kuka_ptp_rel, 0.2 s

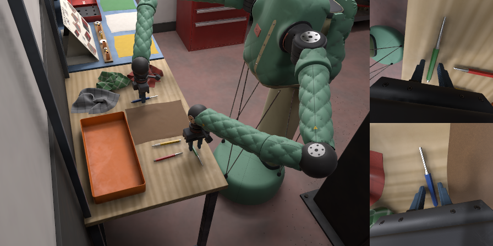R joints 90 35 -112 104 -97 68 -114, 731 -93 865, 0 0 -100, -10 100 0, 32. L joints 77 65 -101 127 72 -76 -22, 574 303 873, 0 0 -100, 100 6 0, 32. Torso joints 734. Base. Camera 967 1176 2011, -25 -65 -72, -95 31 5

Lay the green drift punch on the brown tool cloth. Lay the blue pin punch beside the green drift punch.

R: PTP_REL {A1 0.04, A2 0.04, A3 0.03, A4 -0.03, A5 0.07, A6 0.03, A7 -0.10}
L: PTP_REL {A1 -0.38, A2 -0.18, A3 -0.11, A4 -0.32, A5 -0.36, A6 0.31, A7 -0.02}
